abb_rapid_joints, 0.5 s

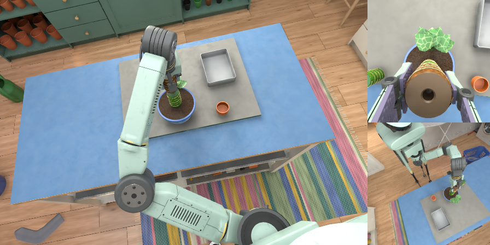R joints -53 110 64 87 78 104 146, 766 49 257, 25 -2 -97, -10 -100 0, 46. Torso joints 612. Base. Camera 323 104 899, 39 -6 -92, -38 -92 -10
MoveAbsJ [-53.3,110.2,63.8,86.9,78.2,104.2,145.6], vmax, fine, tool0;
g_MoveTo 46.4;
Set_torso [611.6];
Set_base [0.0,0.0,0.0];

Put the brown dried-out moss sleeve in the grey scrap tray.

MoveAbsJ [-46.1,118.6,62.4,71.1,75.8,110.5,151.0], vmax, fine, tool0;
g_MoveTo 40.9;
Set_base [-0.1,0.0,0.0];
